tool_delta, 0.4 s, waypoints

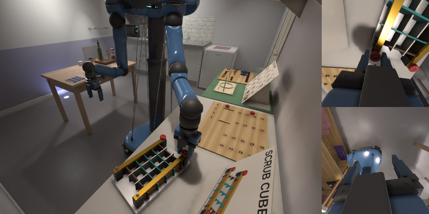R -471 519 962, 0 100 0, -90 0 44, 94. L 108 495 432, 0 100 0, -80 0 60, 36. Base. Camera 1400, 1 53 85, 100 -1 0

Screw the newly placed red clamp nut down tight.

R500500500 L500500500500500398500 B500500500
